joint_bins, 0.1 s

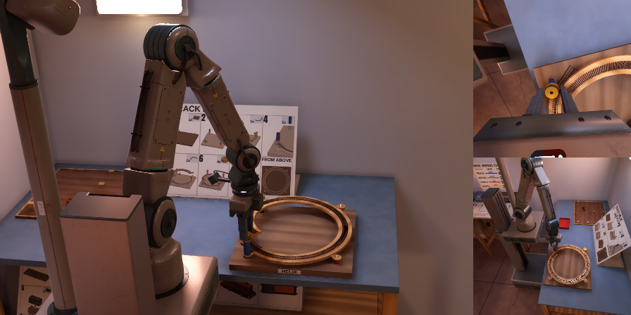R joints 12 19 -23 141 19 23 -133, 322 -170 98, 0 1 -100, 99 -15 0, 32. Torso joints 593. Base. Camera -1141 -486 1039, 88 20 -44, 20 -98 -5

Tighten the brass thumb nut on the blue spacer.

128 128 128 128 128 128 128 42 128 128 128 128
